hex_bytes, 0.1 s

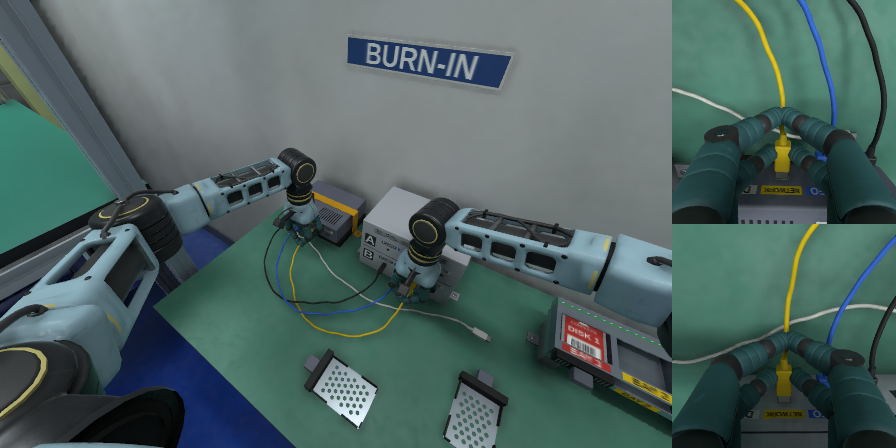R 165 523 313, -1 100 -2, -83 0 56, 0, tips 19 -2 130, 19 7 132, -19 12 131, -19 -12 131. L -89 524 488, -1 100 -2, -84 0 55, 0, tips 19 2 131, 19 -7 132, -19 -13 130, -19 11 130. Base. Camera 575, 0 70 72, 100 0 0

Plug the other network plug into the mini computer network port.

7E6805805800800800FFF8008008008008008008008008008008008007EF8037FD800800800FF5800800800800800800800800800800800800800800800
